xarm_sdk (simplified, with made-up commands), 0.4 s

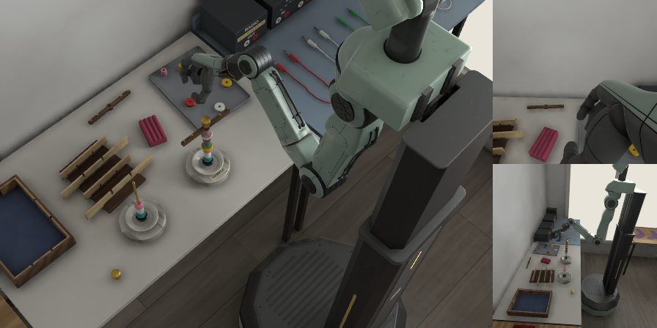R 587 52 205, 16 51 -84, 95 -31 0, 26, tips 22 25 129, 22 88 131, 8 53 89, -13 49 79. Base. Camera -325 785 1726, 35 -38 -85, -71 -70 2
arm.set_servo_cartesian([586.6, 51.7, 204.9, -179.7, -32.3, 72.1])
arm.set_gripper_position(195)
arm.move_thumb(21.6, 24.7, 129.2)
arm.move_index(22.0, 87.9, 130.8)
arm.move_middle(7.7, 52.6, 89.4)
arm.move_ring(-13.3, 48.6, 79.4)
base.move(0.0, 0.0, 0.0)

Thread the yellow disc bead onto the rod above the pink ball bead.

arm.set_servo_cartesian([604.6, -32.1, 152.2, -180.2, -28.9, 74.5])
arm.set_gripper_position(190)
arm.move_thumb(21.7, 25.1, 129.1)
arm.move_index(21.9, 87.4, 130.9)
arm.move_middle(7.7, 52.8, 89.4)
arm.move_ring(-13.4, 48.8, 78.9)
